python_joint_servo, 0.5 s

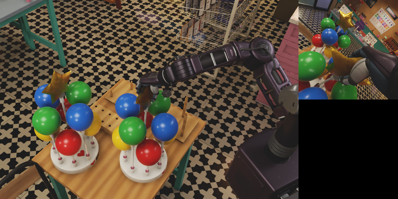R joints 119 2 -94 92 81 -63 65, 459 194 446, 7 7 -99, 82 56 10, 37, tips 13 11 105, 18 61 105, 3 61 105, -10 59 102, -23 57 92. Torso joints 696. Base. Camera -170 526 1204, 59 -32 -74, -44 -90 4
arm.servo_j([2.079, 0.030, -1.635, 1.612, 1.421, -1.106, 1.133])
arm.gripper.move(0.037)
arm.move_thumb(0.013, 0.011, 0.105)
arm.move_index(0.018, 0.061, 0.105)
arm.move_middle(0.003, 0.061, 0.105)
arm.move_ring(-0.010, 0.059, 0.102)
arm.move_little(-0.023, 0.057, 0.092)
torso.move(0.696)
base.move(0.000, 0.000, 0.000)

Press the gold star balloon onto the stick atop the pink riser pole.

arm.servo_j([2.080, 0.031, -1.635, 1.614, 1.418, -1.105, 1.136])
arm.gripper.move(0.066)
arm.move_thumb(0.013, -0.004, 0.104)
arm.move_index(0.018, 0.079, 0.105)
arm.move_middle(0.003, 0.078, 0.105)
arm.move_ring(-0.010, 0.078, 0.102)
arm.move_little(-0.024, 0.078, 0.091)
